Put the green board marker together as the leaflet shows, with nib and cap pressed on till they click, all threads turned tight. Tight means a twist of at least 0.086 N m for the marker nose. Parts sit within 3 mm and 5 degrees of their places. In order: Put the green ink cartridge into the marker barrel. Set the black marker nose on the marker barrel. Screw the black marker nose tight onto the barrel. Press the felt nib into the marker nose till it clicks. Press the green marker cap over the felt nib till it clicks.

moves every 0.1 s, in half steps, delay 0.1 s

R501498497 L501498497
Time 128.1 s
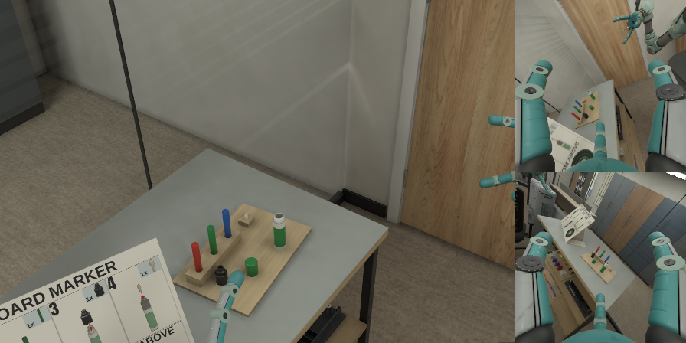C538 R594666456400507494494500600142t500418647i571541647m429541647e657731459 L489661368552507585586499448142t500582647i571459647m429459647e478721298

B502497503
B506490509
B512481518
B518472528
B524464536
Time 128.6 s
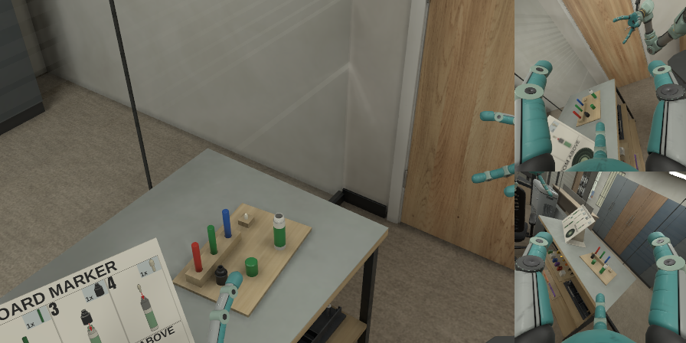C538 R591665460401507490490500600142t500418647i571541647m429541647e655731465 L489661369548507587588499452142t500582647i571459647m429459647e480721300

B529457543
B533451548
B536447553
B537445555
B538445556
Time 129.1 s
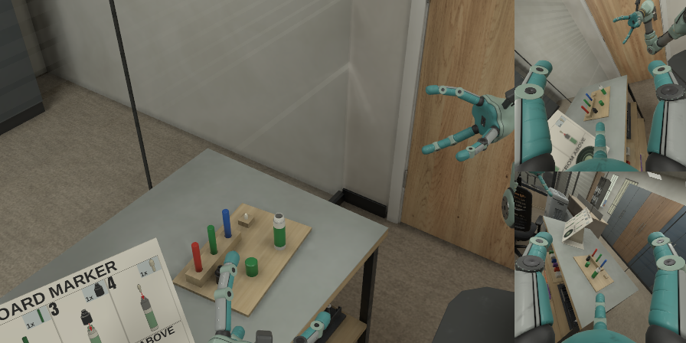C538 R570666491404507471471501596142t500418647i571541647m429541647e631731508 L488661381530507595595499470142t500582647i571459647m429459647e494721311

B537446554
B535449552
B532453547
B528458541
B522465534
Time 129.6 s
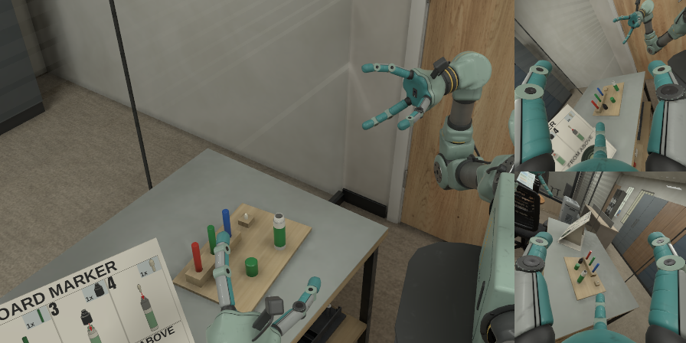C538 R546666514411507454454501589142t500418647i571541647m429541647e603731542 L485661392512507599599499488142t500582647i571459647m429459647e504721323

B517474526
B511483517
B505493508
hold
hold
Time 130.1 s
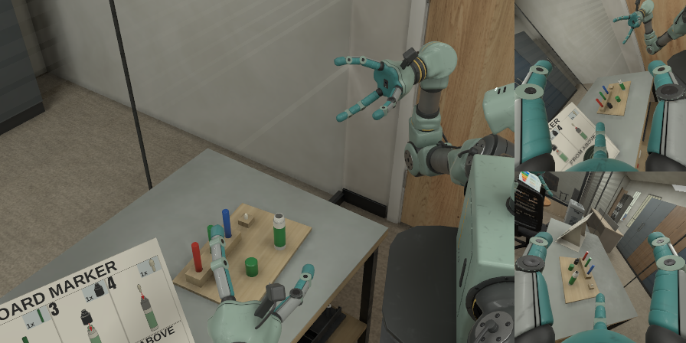C538 R538666519414507449449500586142t500418647i571541647m429541647e593731551 L484661394507507600600499493142t500582647i571459647m429459647e507721326

hold
hold
hold
hold
hold
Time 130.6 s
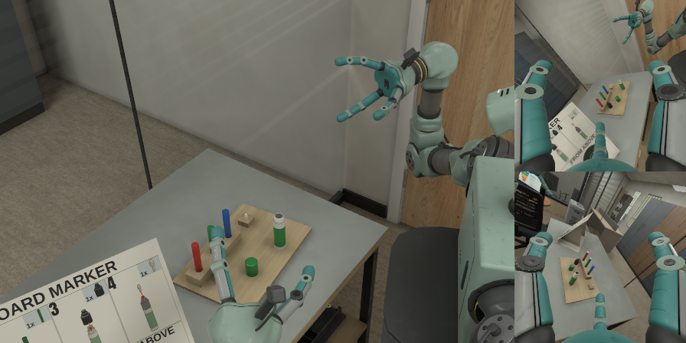C538 R538666519414507449449501586142t500418647i571541647m429541647e593731551 L484661394507507600600499493142t500582647i571459647m429459647e506721326

hold
R496500495499500496500t500507500i494496500m506496500 L504500501499506490500t500492500i493504500m507504500
R492502494495500491500t500512500i490494500m510494500 L507502502495512478500t500488500i489506500m511506500
R484504490493500485500t500511500i490494500m510494500 L512504505491522459500t500489500i490506500m510506500
R479506488492500482500t500509499i491495499m509495499 L516506505488528445500t500491500i491505500m509505500
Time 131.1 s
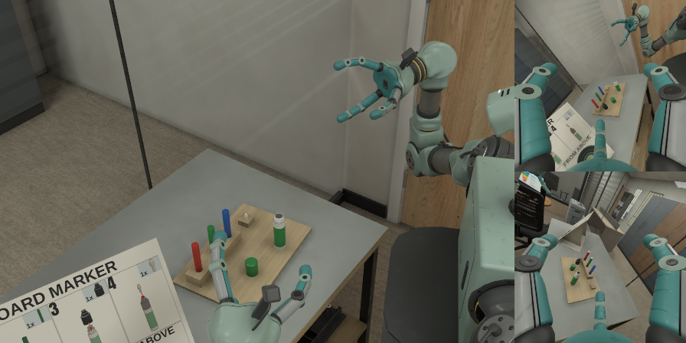C538 R537667518415510449449505586126t500429647i562535647m438535647e593730552 L485662394514508599598487487126t500571647i561465647m439465647e506720327

R474508483491500478500t500506500i491495500m509495500 L520510508481536428500t500494500i490506500m510506500
R469510481488500475500t500505500i490495500m510495500 L523512512475540418500t500495500i490506500m510506500e476488531
R464512478486500469500t500506500i490494500m510494500 L523512513467542410500t500495500i491505500m509505500e476488535
R459512478487500466500t500507500i490494500m510494500 L525512517460542408500t500493500i490506500m510506500e477492539
R459514478488502464500t500508500i490494500m510494500 L525512519453542408500t500492500i490506500m510506500
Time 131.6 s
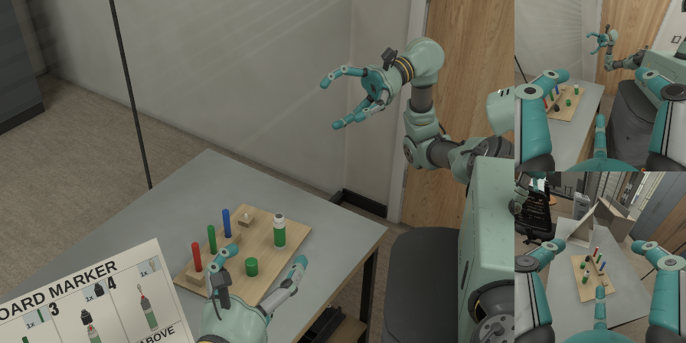C538 R529670514418523447452523585098t500439647i548527647m452527647e591724555 L491664397547507588564429471099t500562647i548472647m452472647e501718333

R458514476488500464500t500508500i490494500m510494500 L526512521449540407500t500492500i490506500m510506500
R458516476489500466500t500508500i490494500m510494500 L524512524445538407500t500492500i490506500m510506500
R456516474490500468500t500508500i490494500m510494500e463466508 L521512527439536408500t500492500i490506500m510506500
R456516474491502467500t500509500i489494500m511494500 L521512531435536410500t500491500i495503500m505503500
R454518475492500469500t500511500i489494500m511494500 L520512536431534409500t500490500i495503500m505503500
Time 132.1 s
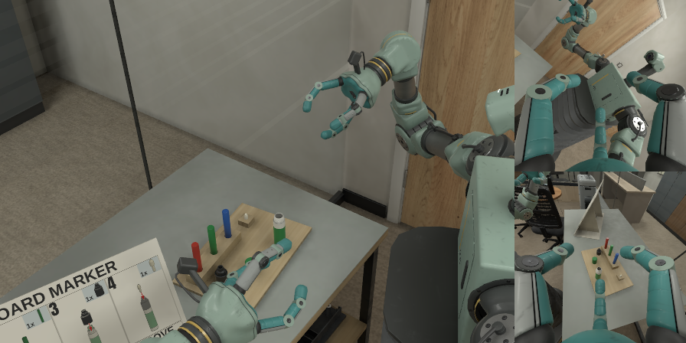C538 R520674509426538445460540582071t500450647i535520647m465520647e587716558 L496667401571498570501400496071t500550647i535480647m465480647e499718339

R454518475494500468500t500512500i489494500m511494500 L520514542426532408500t500488500i496502500m504502500
R453520473495500470500t500512500i494496500m506496500 L519516546422530410500t500499499i497501499m503501499e507534534
R451522472496500470500t500512500i495497500m505497500 L516518549422528410500t500493498i489506497m511506497
R448524470496500470500t500513500i496498500m504498500 L515520552420526408500t500496500i499500500m501500500
R445526472498500469500t500502499i495498498m505498498 L514524556419524406500t500494500i495503499m505503499
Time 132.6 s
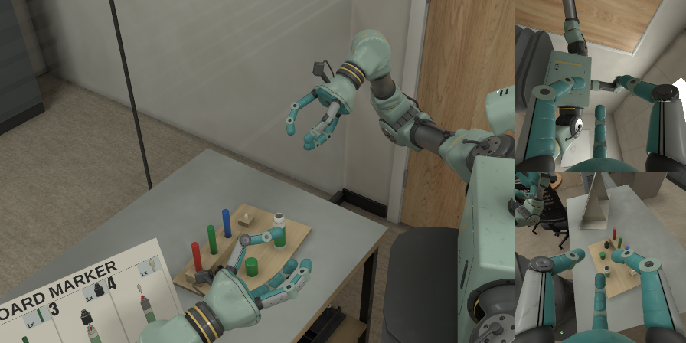C538 R509679504437553443471552580041t500468647i523513647m477513647e577709558 L499670411579480558445435553052t500539646i527484646m473484646e499724346

R442528470500498468500t500509497i486492494m514492494 L513526559419522406500t500488497i489506496m511506496
R441530473505498469500t500502499i498499499m502499499 L511530561422518408500t500499501i503498501m497498501
R441532473507496470500t500509498i493496497m507496497 L510534562422516408500t500501501
R441534475510496472500t500499502i507504503m493504503e434470473 L510540564426512406500
R441536475512496473500t500500501i500500501m500500501e433470469 L508544565427510406500
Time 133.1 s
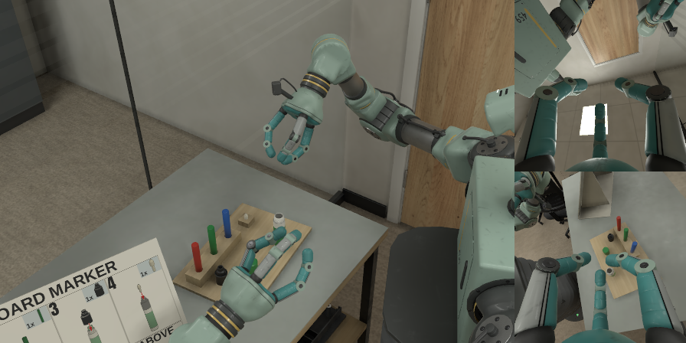C538 R495688498455569444484556582022t500478645i515509644m485509644e561701553 L501678427565462566442531575051t500534647i529483647m471483647e506734343

R440536477516496472500i506503503m494503503e435462468 L508548565431506405500
R441536479519494473500e434456465 L506552565435502403500i501500500m499500500
R441538481521492474500 L507556567439498402500
R442540483524492477500 L505560568443496403500
R443540485529490478500 L505562568448492403500
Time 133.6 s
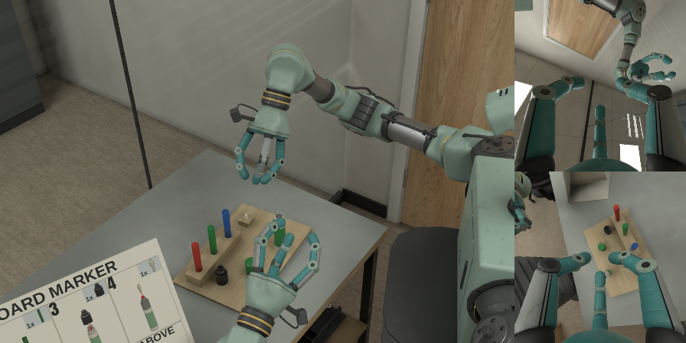C538 R482698493473584453490546588031t500476646i520512647m480511647e547692545 L502690442536460584491589545054t500535647i530483647m470483647e513737335

R443538485531490478500 L504566570452490402500
R444538484531490479500 L504568570458486402500
R446538484530490482500 L504568570463482405500
R451536486531490486500 L504570572469480405500
R456534487530490488500 L504570577474476406500
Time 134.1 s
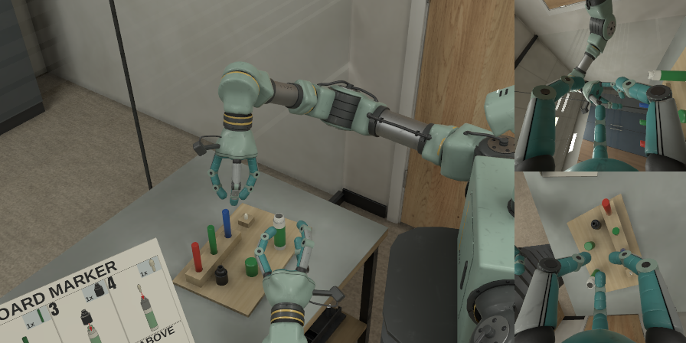C538 R470707490491596472488527596031t500476646i520512647m480512647e534680533 L501705458502474597555581521054t500535647i530483647m470483647e511733333

R460530488529490491500 L504572583480472406500
R465528488527492491500 L504574585484468406500e505556599
R470524491523492495500 L504572585490466411500
R474520492522494495500 L505566580497466419500
R479516492518496498500 L504554570501468432500
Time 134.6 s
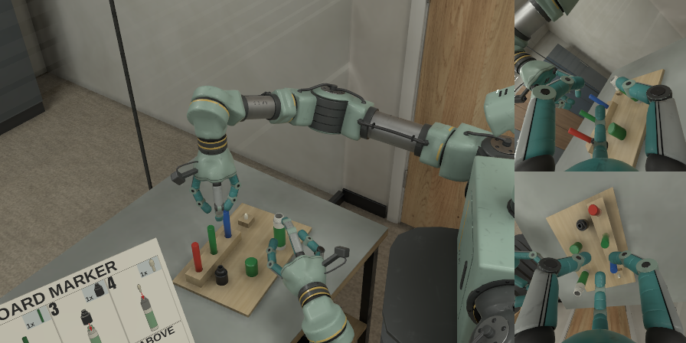C538 R463713489498599489483510598031t500476646i520512647m480512647e527674523 L500721475471493595589535530054t500535647i530483647m470483647e511742349

R483512493514496498500 L503544560506470446500e574574604
R487510494512496498500 L502530544506476460500e562554581
R490506495 L502520531504482473500
R495504497506498500500 L501510516501490485500
R499500498503500501500
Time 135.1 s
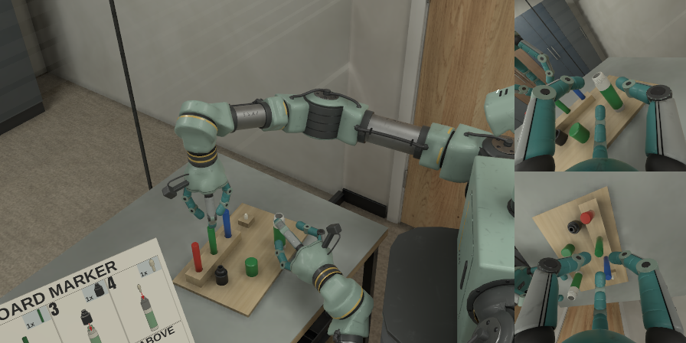C538 R459717488500600499481501598031t500476646i520512647m480512647e523672515 L500730486453503588588502547054t500535647i530483647m470483647e525758370

hold
hold
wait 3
R505496496 L503494497
hold
hold
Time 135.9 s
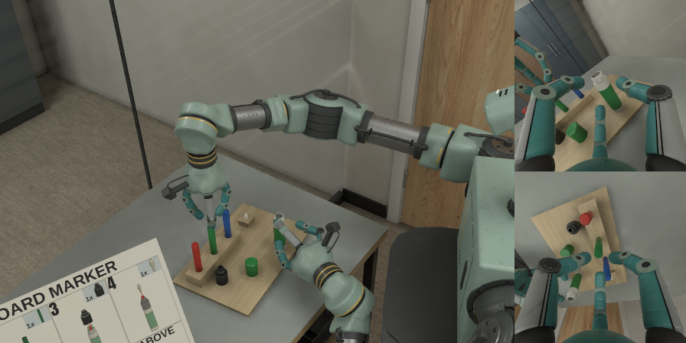C538 R459717488500600500481500598031t500476646i520512647m480512647e523672515 L500730487452504588588500548054t500535647i530483647m470483647e527759372

hold
R502496499
hold
L502500499
R501500496 L495510504502504499500
R499502492 L489520510502508499500
R499514492 L480524517502510499500
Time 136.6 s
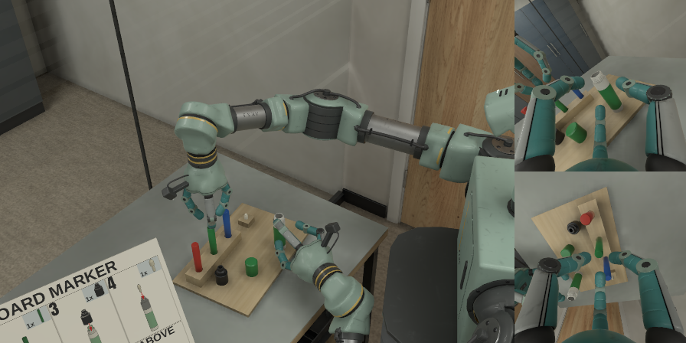C538 R459717487500600500481500598031t500476646i520512647m480512647e522672514 L499731487454503589589500546054t500535647i530483647m470483647e526758371

R500522494 L476520524501512502500t500499500i499500500m501501500
R501528497 L478512530t500496499i495503499m505503499
R502526499t500503501i498499500m502499500 L484504528t500496500i497502500m503502500
R504522499t500502499i495497498m505497498 L494502519t500496499i495503498m505503498
R504514499t500502500i498499500m502499500 L499504509t500490497i488507495m513507495
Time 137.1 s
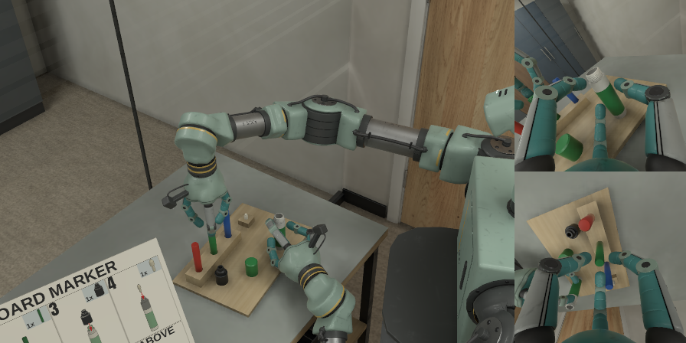C538 R458723487500600500481500598028t500478646i519511647m481511647e522676515 L495735493459503591591500541046t500531646i527485646m473485646e523756373

Rt500501500 Lt500498499i497501499m503501499
R501502497 Lt500495498i493504498m507504498
Lt500498500i498502500m501502500
Rt500507500i496498500m504498500 Lt500492498i492506497m508505497
R504498499t500510500 L501500497t500486495i485509493m515509493
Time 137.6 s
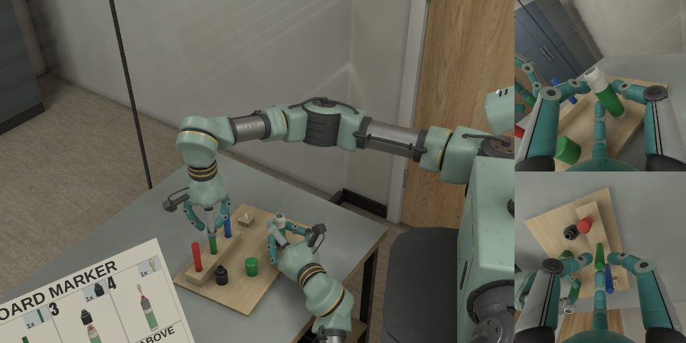C538 R458724487500600500481500598026t500479646i518510647m482510647e522677515 L495735493459503591591500541033t500527645i520488644m480488644e523756373

Rt500505500i495497500m505497500 Lt500484494i483511491m517511491
Rt500505500i495497500m505497500 Lt500482493i484511491m516511491
Ri495497500m505497500 Lt500481493m511511494
Rt500507497i492496495m508496495 Li493510496
Rt500512493i484491489m516491489 Lm506510496
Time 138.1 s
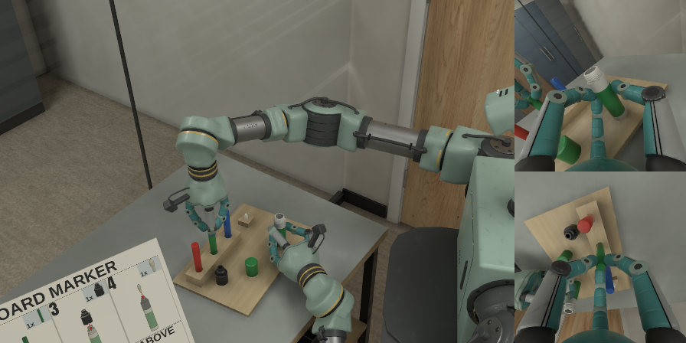C538 R458724487500600500481500598013t500487647i513507648m487507648e522677515 L495735493459503591591500541017t500526646i507490640m494490640e523756373

Rt500513493i484491489m516491489
Rt500510495i486492492m514492492
Rt500511494i485492491m515492491
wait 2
R502478499i484491490m516492490 L502494499
R504458499e497478490 L503492501
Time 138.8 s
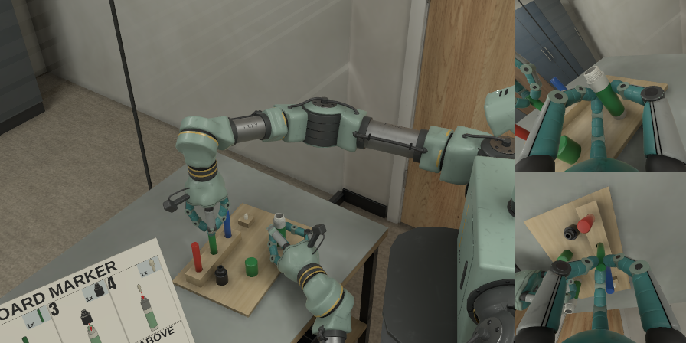C538 R458723487500600500481500598010t500489646i512507646m488507646e522677515 L495735493459503591591500541018t500526646i507490641m493490641e523756373

R511442501500496500500e500470494 L502490506500498500500e493494511
R523438505500490500500 L503490510500496500500
R550432513500474500500 L504494511
R576424520500460500500 L505500509500496500500
R598420525500446500500 L504504505
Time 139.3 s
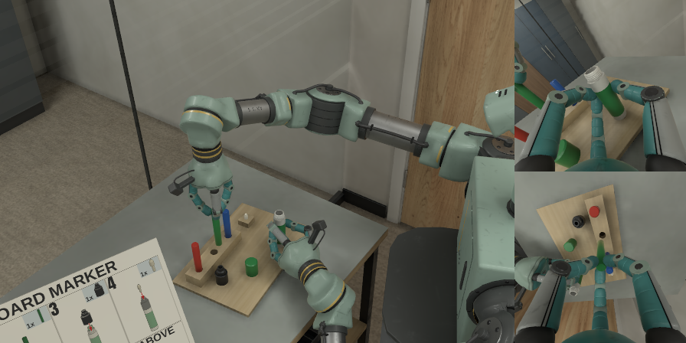C538 R463712488500600500471500596010t500489646i512507646m488507646e524671517 L495734495457503590590500543018t500526646i507490641m493490641e523756375

R610420528500436500500t500512493 L503504501
R614428528499434498500
R614438528499436498500e568464568
R603460526499448498500i483491489m517491489
R586482520499460498500t500513493i482491489
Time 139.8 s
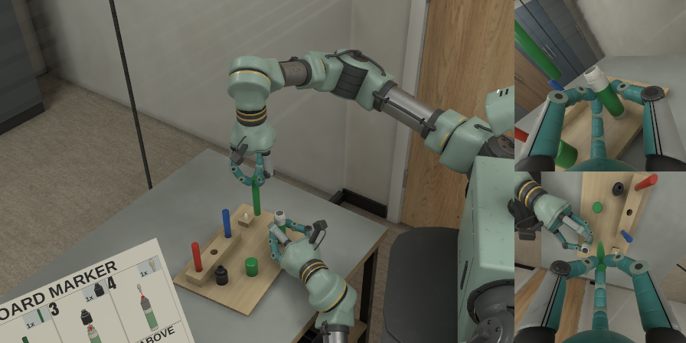C538 R489695495499600499429500570010t500489645i512507646m488507646e541659537 L495735495456503590590500544018t500526646i507490641m493490641e524757376

R559506513499474498500
R533518504499484498500m518490489
R513518500
hold
hold
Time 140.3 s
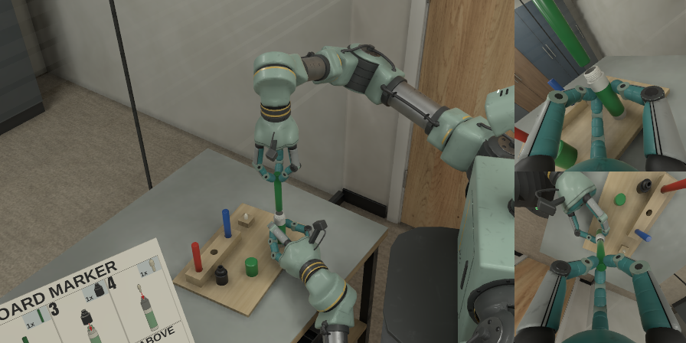C538 R497698497500600499421500561010t500489645i512507646m488507646e546661542 L495735496456503590590500544018t500526646i507490641m494490641e524757376

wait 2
R503500495503500501500
R504502494505500503500
R504506494
R503508495
R501510497
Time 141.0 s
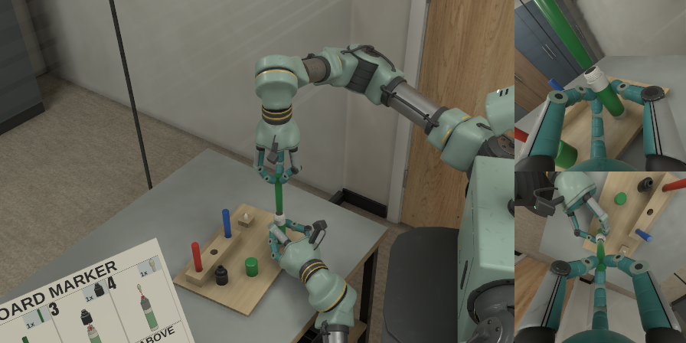C538 R497699497499600501421499561010t500489645i512507646m488507646e546661542 L495735496456503590590500544018t500526646i507490641m494490641e524757376

R501510497
R501510497
R501506497
hold
Rm518491489
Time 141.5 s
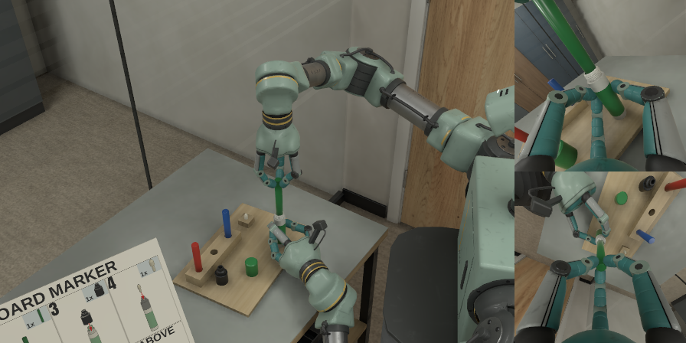C538 R497701497499600501421498561010t500489645i512507646m488507646e546663543 L495735496456503590590500544018t500526646i507490641m494490641e524757376

hold
hold
R501518497
R501538497
R501562497
R501570497501500502500e496558508
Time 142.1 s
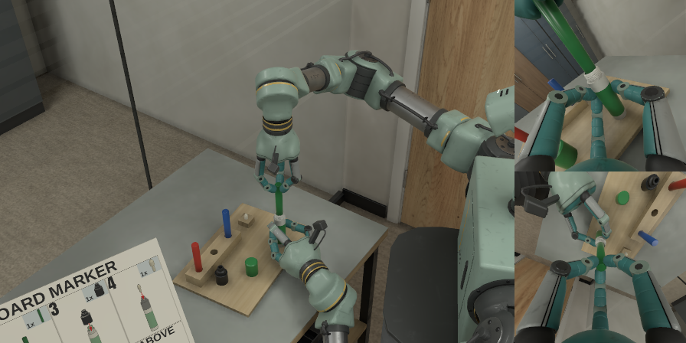C538 R497706497499600501421498561010t500489645i512507646m488507646e546665543 L495735495456503590590500544018t500526646i507490641m494490641e524757376

R503574497e496562506
R501568497
R501554497
R501538497
R503520497
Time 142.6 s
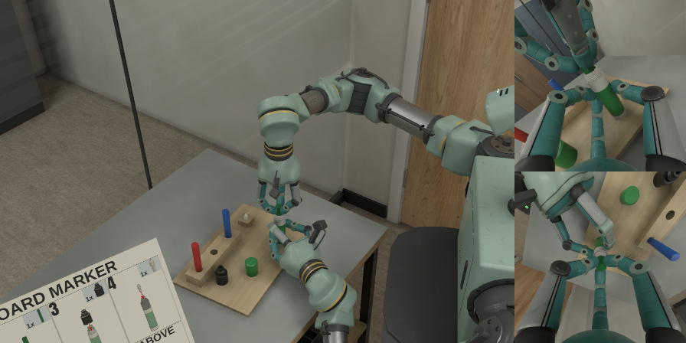C538 R497721497498600501421498561010t500489645i512507646m488507646e545677545 L495735496456503590590500544018t500526646i507490641m494490641e524757376

hold
hold
hold
R501498497500500500500i481491488m518492489
hold
R501498497
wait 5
Ri482491489m517492490
R501500497500498500500t500506497i491496495m509496496
Rt500499500i500500501m500500501
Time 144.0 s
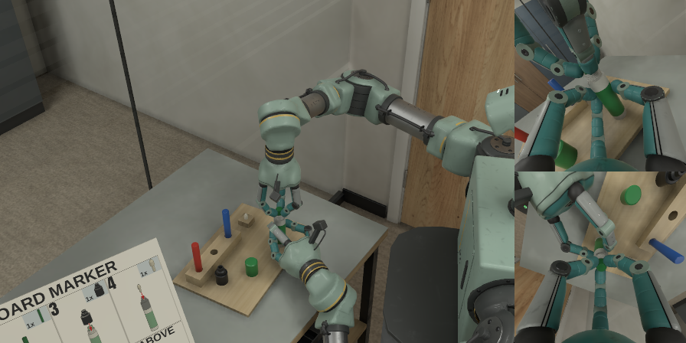C538 R497722497498600502421498561010t500489645i512507646m488507645e546678545 L495735496456503590590500544018t500526646i507490641m494490641e524757376

R499486498t500498500i501501500m499501500
R496470495499498498500t500497500i502501500m498501500
R480456483t500497500i503502499m497502499
R462458466500496500500t500490501i508504500m492505500
R437474447500494500500t500488500i509505500m489507499
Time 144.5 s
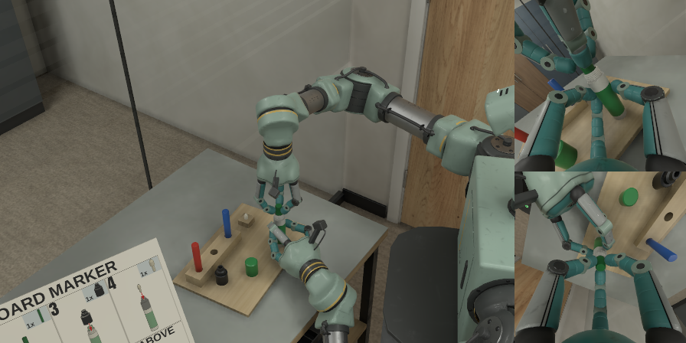C538 R496719496499600501420498560017t500485646i514508646m484509646e545675544 L495735496456503590590500544018t500526646i507490641m494490641e524757376

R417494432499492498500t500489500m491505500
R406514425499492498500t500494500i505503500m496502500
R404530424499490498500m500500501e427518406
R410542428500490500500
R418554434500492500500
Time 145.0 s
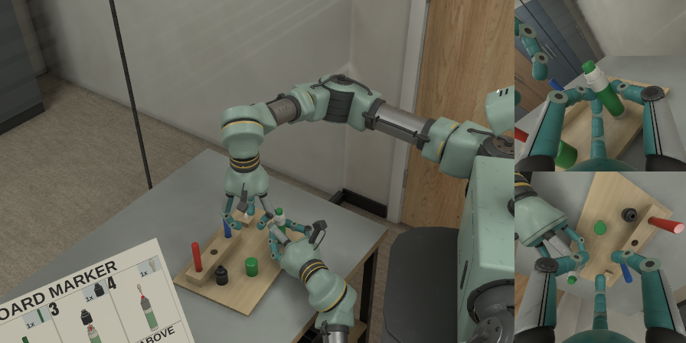C538 R476719481501600500416500554040t500473646i524514646m475514646e527674523 L495735496456503590590500544018t500526646i507490641m494490641e524757377

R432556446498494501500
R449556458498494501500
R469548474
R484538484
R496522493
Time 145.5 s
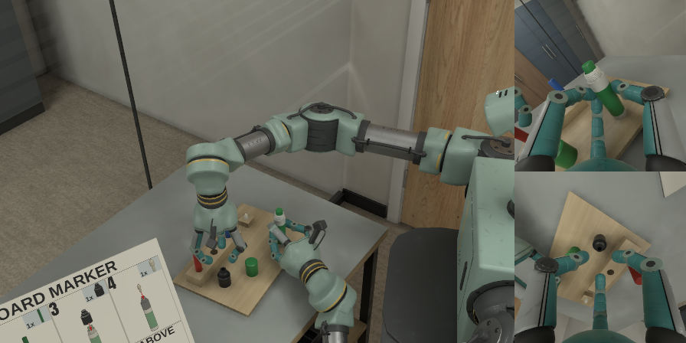C538 R463731471502600500414501551040t500472646i524514646m476514647e520680511 L495735495456503590590500544018t500526646i507490641m494490641e524757377

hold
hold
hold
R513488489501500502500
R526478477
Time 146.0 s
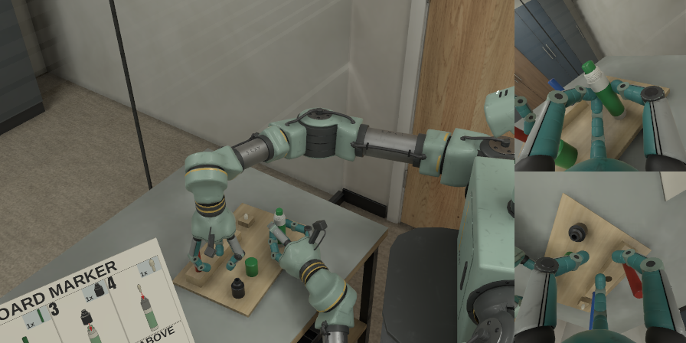C538 R463733470501600500414501550040t500472646i524514646m476514647e520681510 L495735495456503590590500544018t500526646i507490641m494490641e524757377

R542478461
R550490452501500502500e501510504
R545504458e499520498
R533512471
R518510484
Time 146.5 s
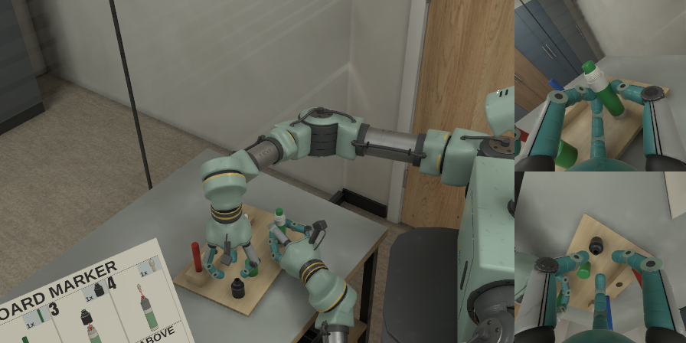C538 R472732462499600500414499550040t500472646i524514646m476514647e521682512 L495735495456503590590500544018t500526646i507490641m494490641e524757376

hold
hold
hold
R502508499
R502518499
R502534499499500498500
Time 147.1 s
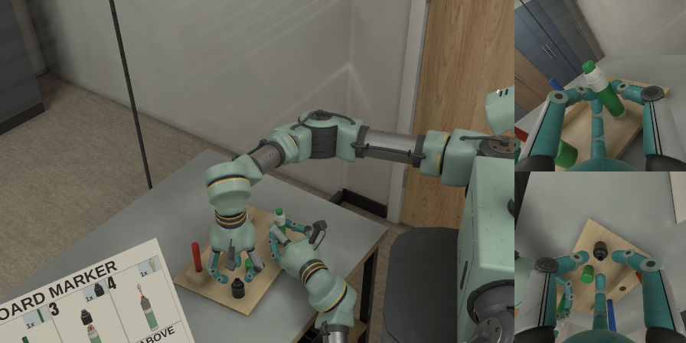C538 R473733461500600500414500550040t500472646i524514646m476514647e521683512 L495735495456503590590500544018t500526646i507490641m494490641e524757376

R500542500t500502500i498499500m502499500
R502544499t500503499i496498499m505497498
R502536499t500501500i498499500m501499500
R502520499t500503499i497498499m504497498
R502508499t500498501i501501501m499501501
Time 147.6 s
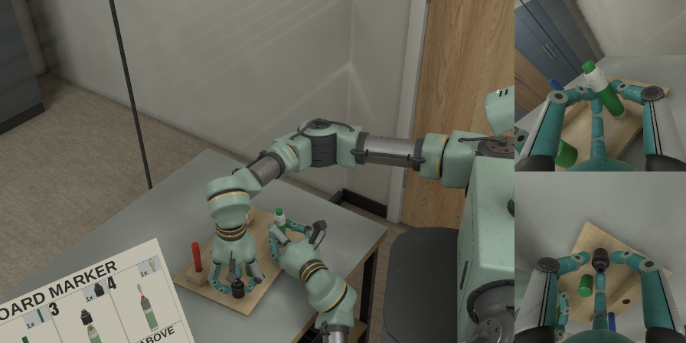C538 R473742461501600500414501550035t500474646i522513646m479512646e521689511 L495735495456503590590500544018t500526646i507490641m494490641e524757376

Rt500499501i501500501
Rt500502501i498499501m501499501
Rt500504500i496498500m503498500
Rt500505500i495497500m504497500
Rt500505500i495497500m504498500
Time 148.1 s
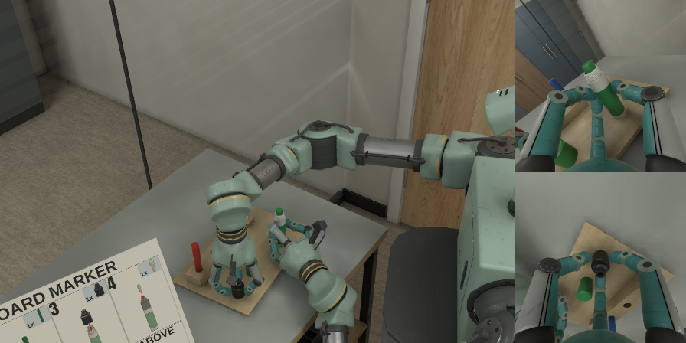C538 R473743461500600500414501550030t500477647i520512647m480511646e521689511 L495735495456503590590500544018t500526646i507490641m494490641e524757376

Rt500505500i496497500m504498500
Rt500501500i499499500m501500500
Rt500506497i492495496m508495496
Rt500511494i485491491m515491491
Rt500515492i480489488m519489488
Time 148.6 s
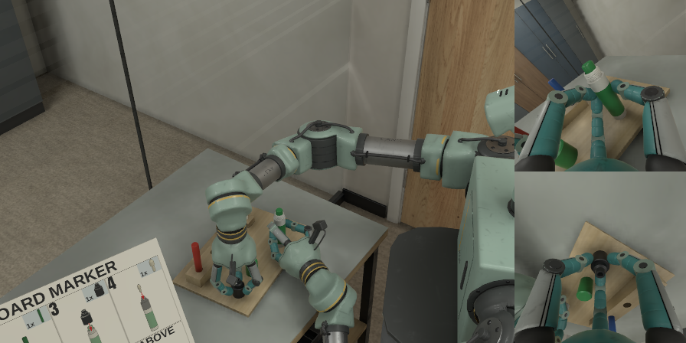C538 R473743461500600500414500550023t500480646i517510647m483510646e521689511 L495735495456503590590500544018t500526646i507490641m494490641e524757376

Rt500514493m518490490
hold
hold
R502476499501498502500
R505450503501494502500
R514418517501486504500e506450519
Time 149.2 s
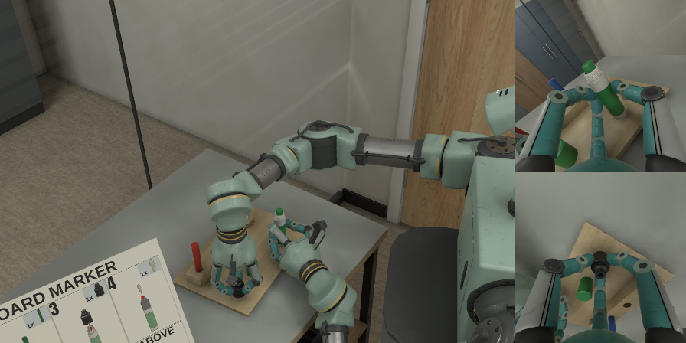C538 R472741461500600500413500550022t500481646i517510646m483509646e521687512 L495735495456503590590500544018t500526646i507490641m494490641e524757376

R525398532503480503500e515438533
R540392552504474505500
R551396567504470507500
R561410583504466507500
R567424592504466507500
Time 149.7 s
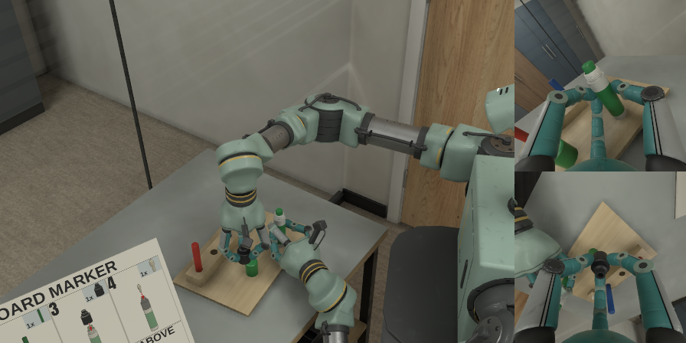C538 R478722469496600502407496536022t500481646i517510646m483509646e525675521 L495735495456503590590500544018t500526646i507490641m494490641e525756376

R572442599504466507500
R572460601504470507500e586480592
R567484592502474506500e583500582
R556506576501480504500e572514567
R537522549501486502500e548522543
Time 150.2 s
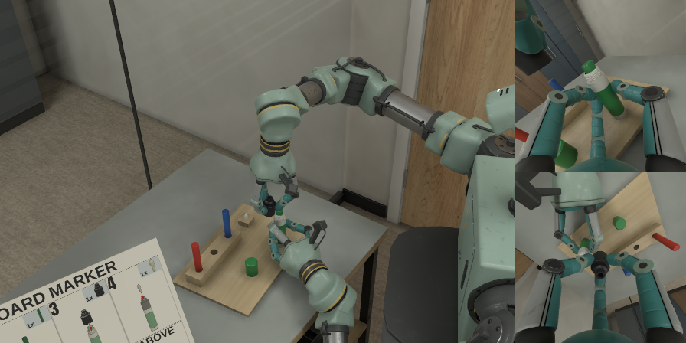C538 R493711491489599503401489512022t500481646i517510646m483509646e543667541 L495735495456503590590500544018t500526646i507490641m494490641e524757376

R519530525
R506522506
hold
hold
hold
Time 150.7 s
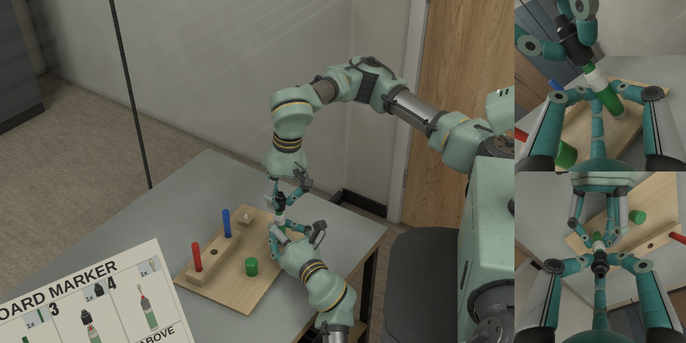C538 R497715497488599502401488506022t500481646i517510646m483509646e550671548 L495735495456503590590500544018t500526646i507490641m494490641e524757376

R503498497
R503502497501500502500
R504506494
R504510494
R503510497501500502500
R501512497
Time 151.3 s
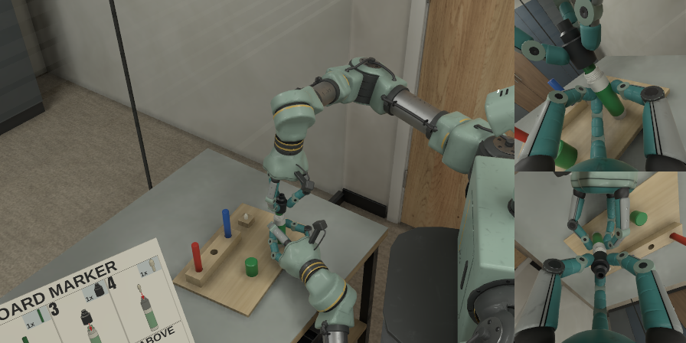C538 R498717497487599502401487506022t500481646i517510646m483509646e550672548 L495735496456503590590500544018t500526646i507490641m494490641e524757376

R501510497t500513494i481490489m519491490
R499508498
R497502499
R497500499
R497500499501498497500
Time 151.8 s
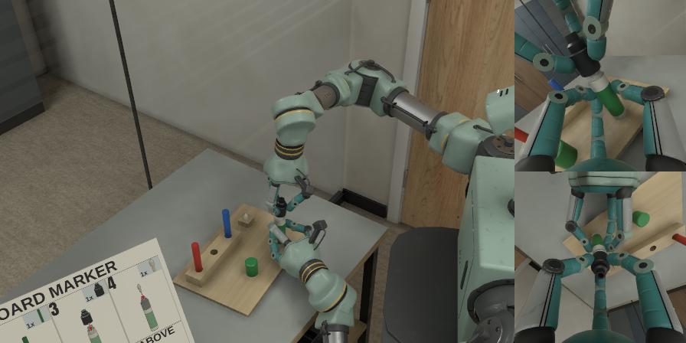C538 R497719497487599502401487506022t500481646i517510646m484510646e550673548 L495735496456503590590500544018t500526646i507490641m494490641e524757376

R497502499499500492500
R497502499498500486500
R497506499495500485500
R497508499495500485500
R499506498496500489500
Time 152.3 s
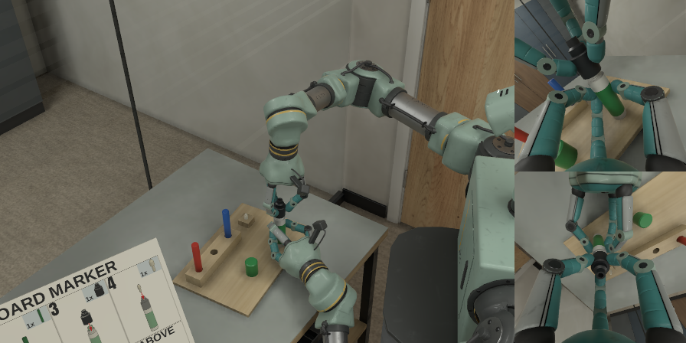C538 R497720497494600501400493506022t500481646i517510646m484510646e548673547 L495735496456503590590500544018t500526646i507490641m494490641e524757376

hold
hold
hold
R501500497502530499500
R501500497500562500500
